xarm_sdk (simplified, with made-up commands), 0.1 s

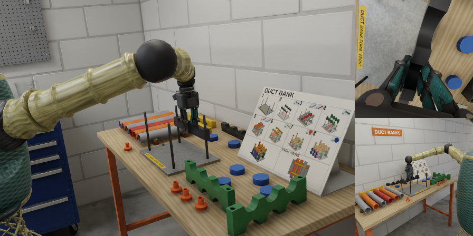R 726 -413 119, -1 0 -100, 91 -41 0, 24. Base. Camera -336 -1294 526, 72 64 -25, 64 -76 -10
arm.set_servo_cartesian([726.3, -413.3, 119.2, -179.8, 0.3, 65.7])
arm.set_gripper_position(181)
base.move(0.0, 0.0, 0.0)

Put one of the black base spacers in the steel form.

arm.set_servo_cartesian([726.2, -413.0, 78.7, -180.1, 0.0, 65.7])
arm.set_gripper_position(119)
